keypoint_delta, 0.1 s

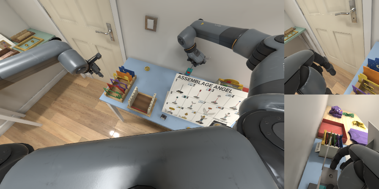R 367 476 516, 21 94 26, 77 0 -63, 18, tips 17 22 108, 26 69 109, 6 45 64, -13 42 57. L -266 449 403, 24 96 14, 61 -4 -79, 26, tips 17 -17 123, 26 -75 125, 6 -43 75, -13 -40 66. Base. Head -7 61. Camera 680, 0 88 48, 100 0 0

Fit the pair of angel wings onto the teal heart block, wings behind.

R500502500512500491488500510t501505499i499494498m500500500r500499501 L500500500503500497497500504t500500500i500500500m500499499r500500500 B500500500
